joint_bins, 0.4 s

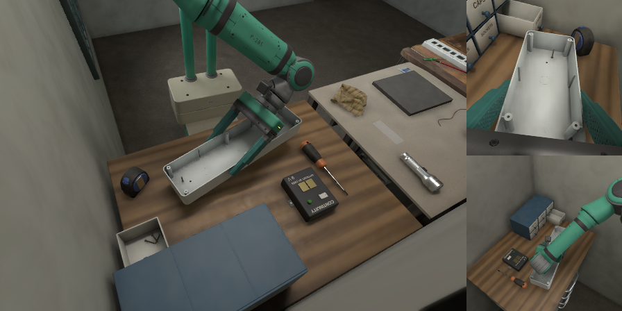R joints 48 104 -122 121 57 -99 -30, 578 -219 73, 24 -75 -62, -96 -29 -1, 102. Camera 955 -360 613, -55 25 -80, 35 94 6

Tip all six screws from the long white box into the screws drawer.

151 144 165 104 171 152 91 191
